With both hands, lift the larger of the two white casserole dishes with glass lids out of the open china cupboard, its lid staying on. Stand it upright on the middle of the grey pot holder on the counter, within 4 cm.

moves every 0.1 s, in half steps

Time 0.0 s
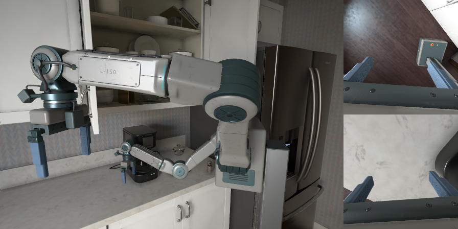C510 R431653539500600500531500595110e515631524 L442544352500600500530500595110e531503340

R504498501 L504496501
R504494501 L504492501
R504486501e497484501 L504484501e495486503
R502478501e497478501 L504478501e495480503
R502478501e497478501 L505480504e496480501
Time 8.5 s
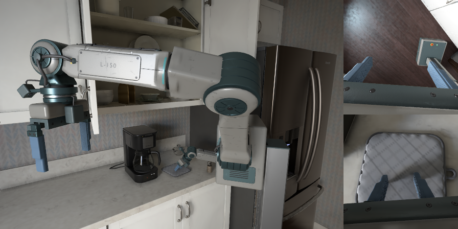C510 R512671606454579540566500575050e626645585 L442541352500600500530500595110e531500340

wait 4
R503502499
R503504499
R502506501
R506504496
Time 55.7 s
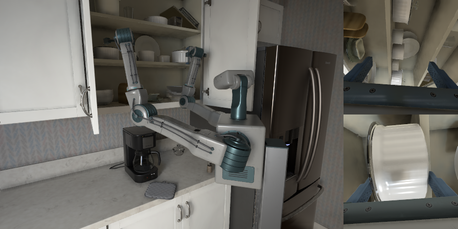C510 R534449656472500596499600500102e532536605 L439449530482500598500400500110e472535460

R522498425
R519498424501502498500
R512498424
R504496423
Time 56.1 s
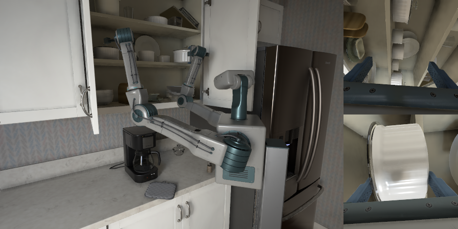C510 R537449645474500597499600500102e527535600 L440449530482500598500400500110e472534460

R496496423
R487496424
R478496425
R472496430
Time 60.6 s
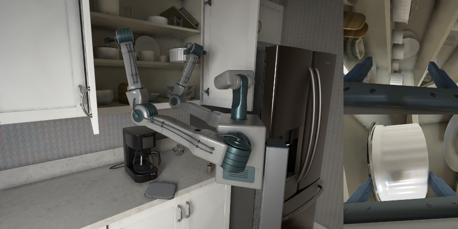C510 R527449624474500596499600500102e512533581 L440449531482500598500400500110e472534460

R453490451501494498500
R444492446
R440492447502492501500
R439494448502492501500
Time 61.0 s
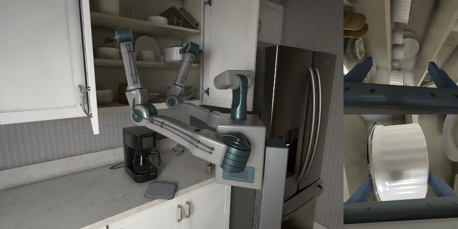C510 R518449616472501596500600499102e507533572 L439449530482500598500400500110e472534460

R441494449502492501500
R441494449502490501500
R442494452502490501500
R440494451502488501500
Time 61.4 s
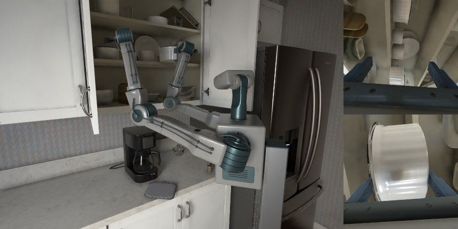C510 R508449609468501595500600499102e503534564 L439449530482500598500400500110e472534460

R440494451502486501500
R440494451502484501500
R444494452502480501500
R447494455502478501500
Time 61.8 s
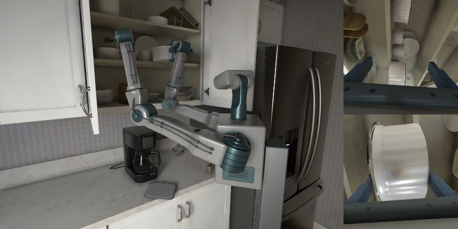C510 R498449602460501592500600499101e501535557 L439449530482500598500400500110e472534460

R456494462502478501500
R464494467502480501500
R473494474502484501500
R482494479502486501500
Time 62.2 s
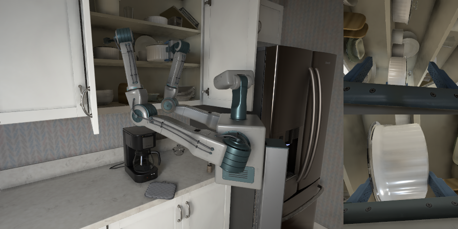C510 R491449597449501586500600499101e500535555 L439449530482500598500400500110e472534460

R490494486
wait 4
R502494494
hold
hold
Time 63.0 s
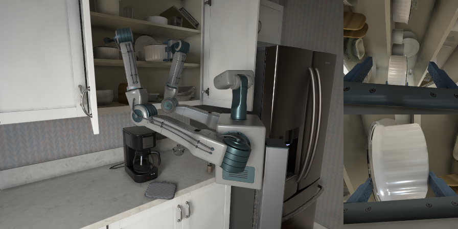C510 R489449596447501585500600499102e500535555 L439449530482500598500400500110e472534460

hold
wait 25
R497494491502494501500
R490496486502490501500
R479496480502484501500
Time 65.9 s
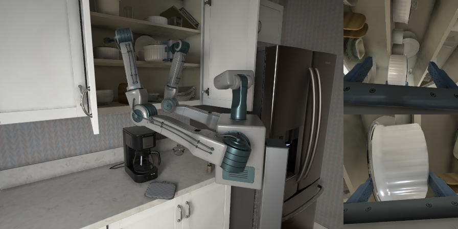C510 R488449595444501583500600499102e500535555 L439449530482500598500400500110e472534460

R474496477502478501500
R467494472502472501500
R465494472502466501500
R463494473502464501500
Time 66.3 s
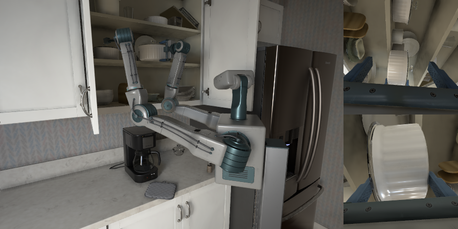C510 R482449592431501573500600499102e500535557 L439449530482500598500400500110e472534460

R464494476502464501500
R465494478502464501500
R467494479502464501500
R466494481502464501500
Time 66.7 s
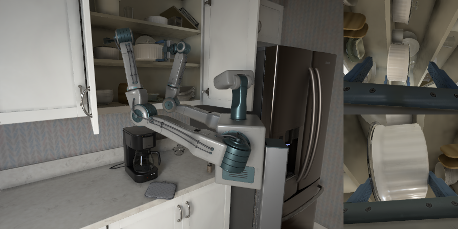C510 R475449589417501556501600499102e502536562 L439449530482500598500400500110e472534460

R468494481502464501500
R468494483501464503500
R469494486501464503500
R468494487499466502500
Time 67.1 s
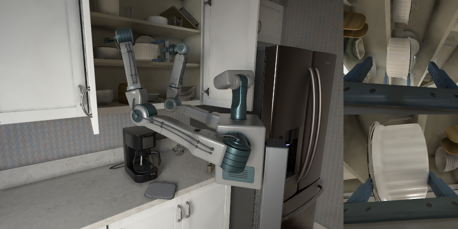C510 R469449587407501537500600499102e505536570 L439449530482500598500400500110e472534460

R468494489501466503500
R470494490501466503500
R470494490501464503500
R470494490499464502500 L503498499
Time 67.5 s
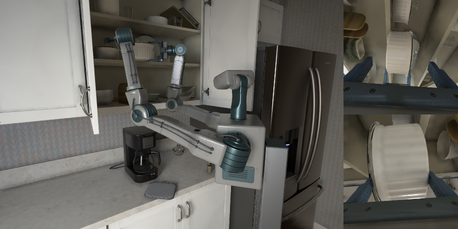C510 R463449587401501517501600500102e508537577 L439449530482500598500400500110e472534460

R469494492499464502500 L503498505
R471494493499464502500 L501498517
R470494494499464502500 L499496527
R468492496499464502500 L498498537
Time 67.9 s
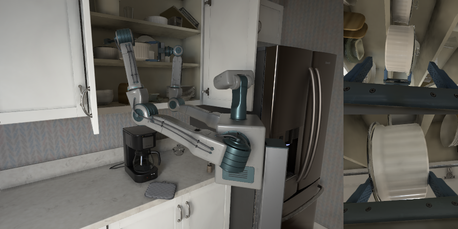C510 R457449586400500495500600500102e511538583 L439449534482500598500400500110e473534462

R468492496499466502500 L496498543
R466492495499466502500 L496498545
R466494493499466502500 L494498542
R469494492499468502500 L498498539
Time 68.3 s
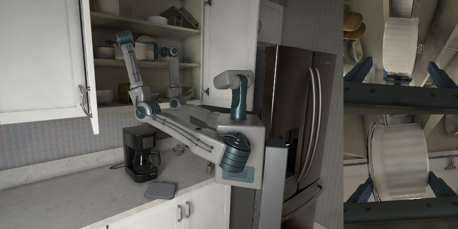C510 R451449587403501474501600500101e514537586 L437449543482500598500400500110e475532465

R475492494499472502500 L497498535
R483492494497480501500 L498498525
R487492496497486501500 L501496515
R494494494497492501500
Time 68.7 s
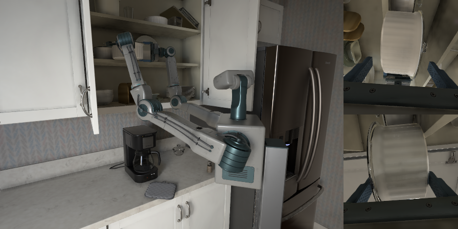C510 R447449587407501463501600500101e515535587 L436449548482500598500400500110e477530467

hold
hold
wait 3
L503498490
L504496489
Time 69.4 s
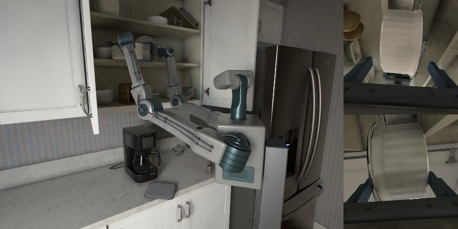C510 R447449587407501463501600501101e515534587 L436449548482500598500400500110e478530467

L502496486
hold
hold
hold
hold
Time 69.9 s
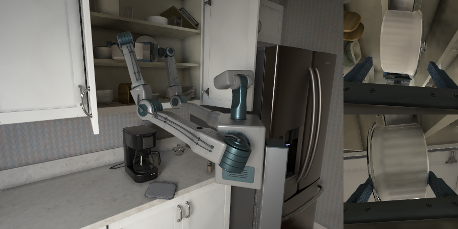C510 R447449587407501463501600501101e515534587 L436449548482500598500400500110e477530467

hold
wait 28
L503498499
L501498504
L499498515
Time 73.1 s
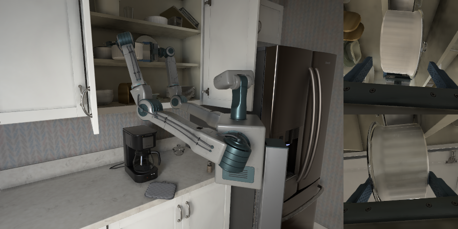C510 R447449587407501463501600501101e515534587 L436449548482500598500400500110e478530467

L497498522
L497498528
L496498530
L497498528
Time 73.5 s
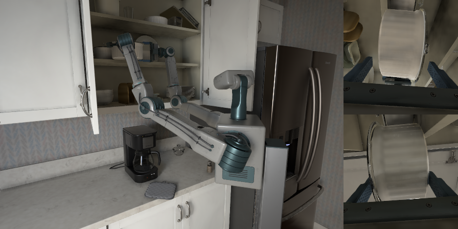C510 R447449587407501463501600501101e515534587 L435449554482500598500400500110e480527469

L498498527
L498498527
L498498525
L500496519
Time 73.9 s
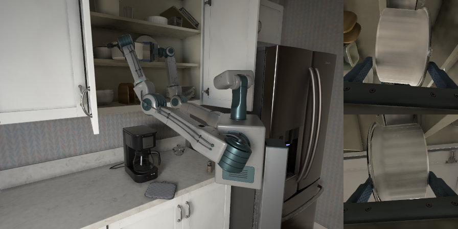C510 R447449587407501463501600501101e515534587 L434450559482500598500400500110e482524470

L501496511
L501496503
hold
hold
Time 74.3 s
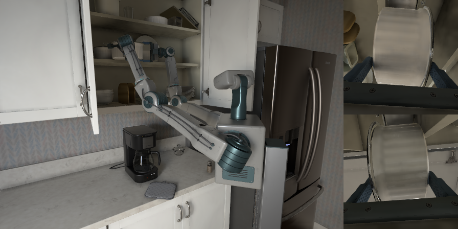C510 R447449587407501462501600501101e515534587 L433449562482500598500400500110e484522470

L504498493500500500460
L504498493500500500460
L504498493500500500460
hold
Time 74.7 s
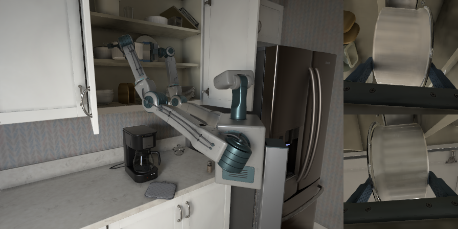C510 R447449587407501463501600501101e515534587 L433450562482500598500400500101e484522470

L504498493500500500460
L504498493500500500460
L504498493500500500460
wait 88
E504505
E519527
E541559
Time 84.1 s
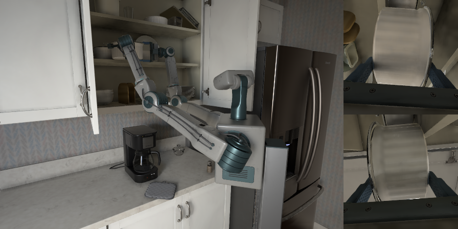C510 R447449587407501462501600501101e515534587 L433450562482500598500400500101e484522470

E563590
E576608
E575607
E560585
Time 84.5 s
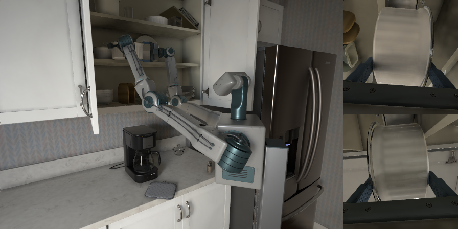C510 R447449587407501462501600501101e515534587 L433450562482500598500400500101e484522470

hold
hold
hold
hold
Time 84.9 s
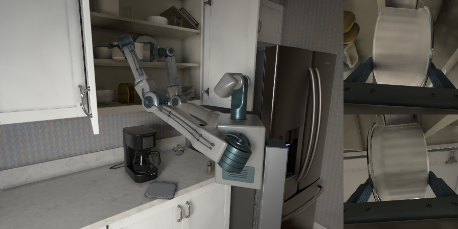C510 R447449587407501462501600501101e515534587 L433450562482500598500400500101e484522470

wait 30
R505488488 L507492490
R508484485 L508488485
R510480480 L512484481
R514476475 L517480475
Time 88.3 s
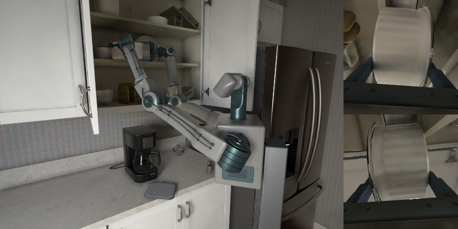C510 R447449586407502462502600500101e515533586 L433449561482501598499400501101e484521470

R521476468 L523480469
R527480465 L527484465
R529486459 L528490461502502504500
R529492456 L528496458
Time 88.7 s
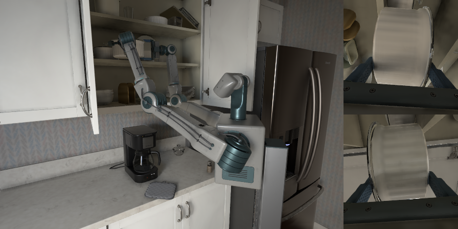C510 R450446582407502463502600500101e515532585 L436447557482501598499400501101e483523469

R529502453499500504500 L528506455
R528514452 L528518452
R526528454499500504500 L525532455503502503500
R525540458499502504500 L521544459503504503500
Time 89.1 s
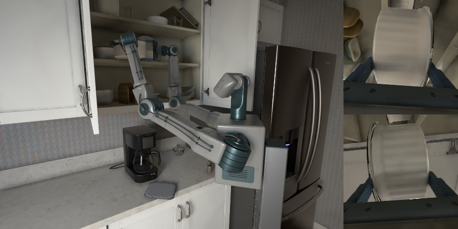C510 R453449575407502463502600500101e513537584 L440450550482501598499400501101e479531469

R521552465 L517556467
R516558471 L511562473500504503500
R510564477499500504500 L509568478
R509568478499502504500 L508572480
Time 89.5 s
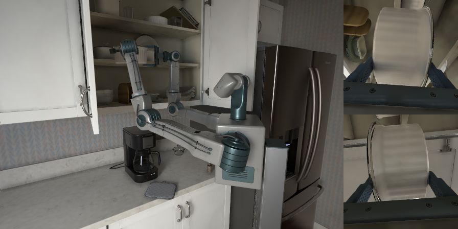C510 R455460571406501465501600500101e510548585 L442460546484501599499400501101e475544471

R510572477 L506576478501504501500
R510574474 L506578476
R510574471500502503500 L506580473501504501500
R510576468 L507582469
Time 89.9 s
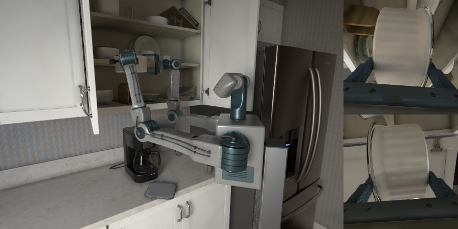C510 R456473568406501466501600500101e509561586 L442473543486501599499400501101e474558472

R511580467 L508584467
R511582467499500504500 L508586467500502503500
R513582465 L511586467
R513582465 L511586467
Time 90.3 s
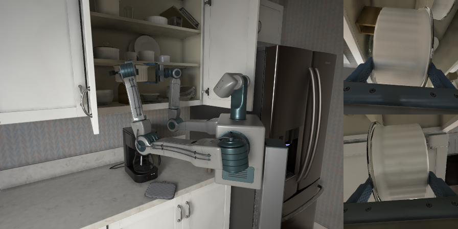C510 R457488563406501467501600500101e510576586 L442488539487501599499400501101e474573472

R515582463 L514586464501502501500
R515582460 L514586461
R517580458 L515586460
R516580455 L515584457
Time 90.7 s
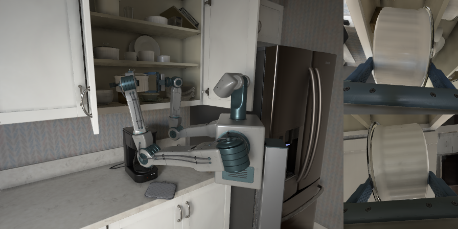C510 R458503558405501467501600500101e511590583 L444503534487501599499400501101e476588471

R516578455 L516582455
R516578453 L515582454
R518576451 L516580453
R518576451 L518580451
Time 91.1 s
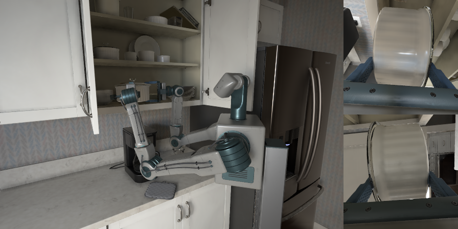C510 R460517551405501468501600500101e514605578 L446517527487501599499400501101e479603468

R517576448 L516580450
R519576450 L516580450
R518576451 L518580451
R518576454 L518582454
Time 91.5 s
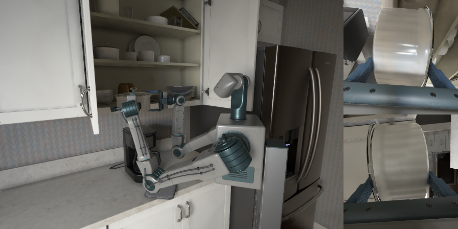C510 R462531544405502467501600500101e517619568 L448531519487501599499400501101e483616462

R518578457 L518582457
R519580461 L521584459500500503500
R519580461 L519584461500498503500
R518580462499496504500 L519584461
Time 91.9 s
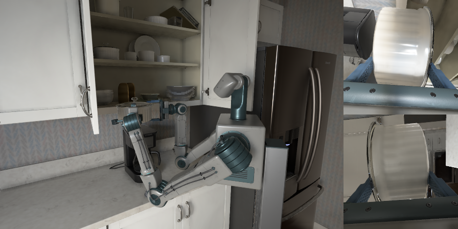C510 R464545537406501467501600500101e523634555 L450545513487500599499400500101e489629454

R518580462 L519584461
R517580464497496503500 L521584462500496503500
R517580464497494503500 L520584464
R517580467 L520584467501496501500
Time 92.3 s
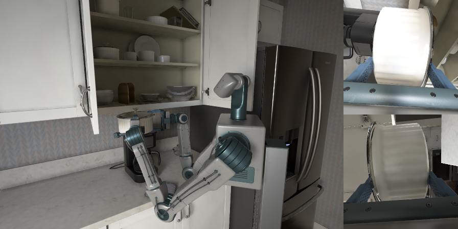C510 R466560532406501465501600501101e534647542 L452560507485500599499400500101e498642446

R518580471499496504500 L520586469500496503500
R520582472497496503500 L523586472
R523584475497496503500 L524586476
R525584479 L526588478500498503500
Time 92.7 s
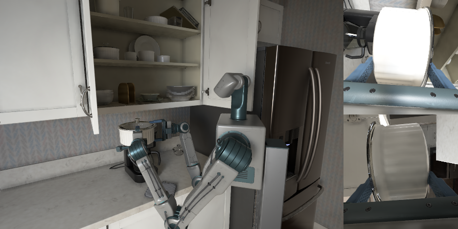C510 R469574527407501463501600501101e549657529 L455575502483500598499400500101e510652437

R526584483 L526588483
R528584487 L528588487
R529584492 L528588493
R531586493 L529588494
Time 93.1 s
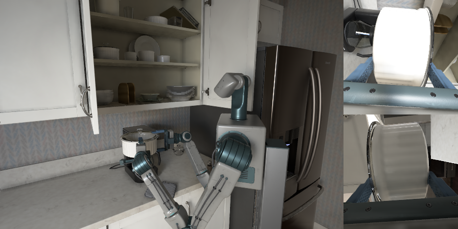C510 R472589525407501462501600501101e568663521 L459590500482500598499400500101e524660431

R531586496 L530588497500502503500
R534584496497502503500 L531588499
R535584497 L533588500501504501500
R537582498499504501500 L533586500501504501500
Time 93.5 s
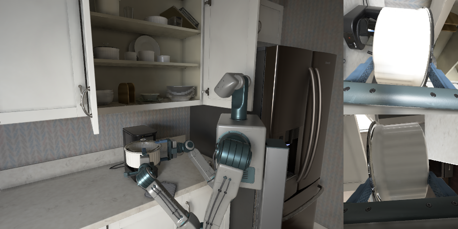C510 R477605525407501463501600500101e587666517 L463605500483500599499400500101e538665428

R538578500497504503500 L533582503501506501500
R540574501497506503500 L533578506500508503500
R541572505497508503500 L534574510500508503500
R544566508499510504500 L535570513500510503500
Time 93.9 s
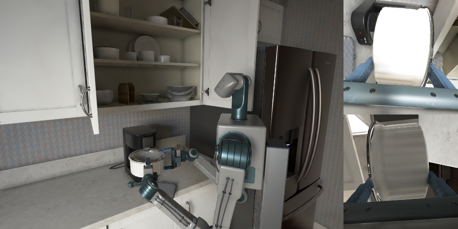C510 R483619525406501467501600500101e605666514 L468619501487500599499400500101e550666426

R546562509499512504500 L535566515501512501500
R544558511499512504500 L535562518501514501500
R544556511499514501500 L532558518501514501500
R543552509497514503500 L532556518501514501500
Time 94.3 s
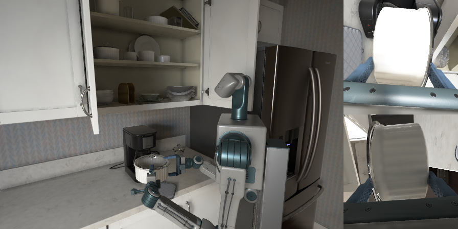C510 R490630527404501473501600500101e621662511 L473630504494500600499400500101e557667428

R544548508497516503500 L530552517501516501500
R544546505499516504500 L531548517501516501500
R543540504499518504500 L529542516500518503500
R538538503499516504500 L526540513500516503500
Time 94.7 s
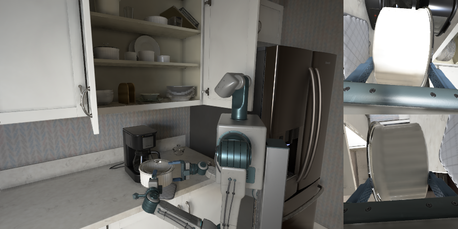C510 R496639529401501483501600500101e633657505 L478639507504501600499400501101e560666430

R534532501500514503500 L523536513501516501500
R530530503500512503500 L519532512501514501500
R526526502500512503500 L517528511501512501500
R523524502499510504500 L515524508501510501500
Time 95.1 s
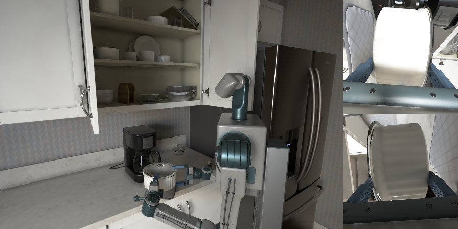C510 R501645529400501491501600500101e639652498 L481646509512501599499400501101e559666431

R520518499500508503500 L513520506501508501500
R517514499500506503500 L512516505501506501500
R513510498500504503500 L509512502501504501500
R510508498 L506510503501504501500
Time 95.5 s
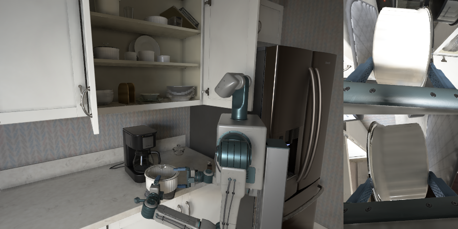C510 R504649529400501496502600500101e642650495 L483649510517501599499400501101e559666432

R507502498500502503500 L504504501
hold
hold
hold
hold
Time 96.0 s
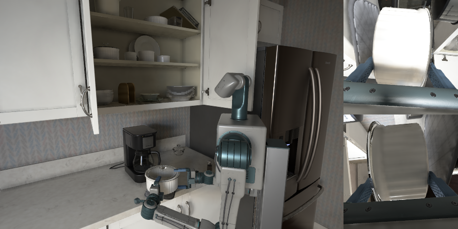C510 R504650529400502497502600499101e642649494 L483650511518501598499400501101e559666432

hold
hold
L503496500
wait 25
R504494498
R508498500 L507500501503500503500
R513504501502500504500 L511506502
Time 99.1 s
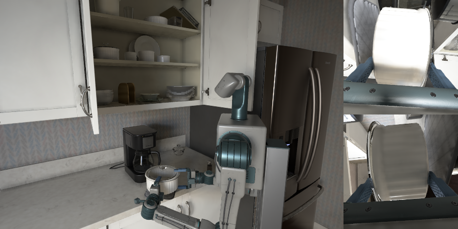C510 R505650530400501497501600500101e642649494 L483651511518501598499400501101e559666432

R517512499500502503500 L516514504503502503500
R518516501500502503500 L516518504
R517518499500502503500 L513520504501504501500
R514518499500502503500 L511520502
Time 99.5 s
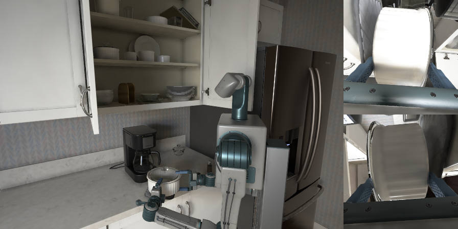C510 R507654530400501499501600500101e645648495 L485654512520501598499400501101e561666433

R510516498 L507520501
R507514498 L506518500
R504512498 L504514498
R504510498 L503512500
